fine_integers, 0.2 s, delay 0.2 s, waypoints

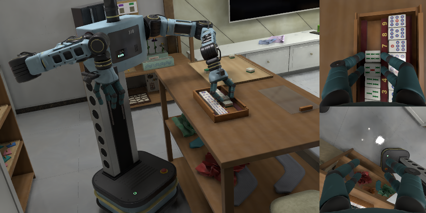R 373 -329 188, 0 0 -100, -100 -1 0, 56, tips 19 -36 131, 19 36 131, -19 36 131, -19 -36 131. L 552 168 46, 43 -11 -90, -57 -81 -17, 32, tips 18 24 131, 19 -24 131, -19 -25 131, -19 25 131. Base. Camera 1272 -963 648, -65 64 -42, 73 67 -11
37283,-32932,18845,-22329,22015,-11,5575,1858,-3590,13082,1857,3604,13126,-1857,3576,13066,-1857,-3586,13118,55231,16781,4604,-28757,9661,-7036,3231,1826,2425,13100,1857,-2426,13074,-1857,-2546,13088,-1857,2502,13104,0,0,0

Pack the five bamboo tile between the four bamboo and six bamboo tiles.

37286,-32947,18844,-22332,22018,-26,5510,1858,-3556,13128,1857,3535,13123,-1857,3607,13068,-1857,-3618,13120,55096,16928,4004,-29483,9669,-7072,3272,1827,2443,13104,1857,-2458,13081,-1857,-626,12429,-1857,597,12478,2,-4,2
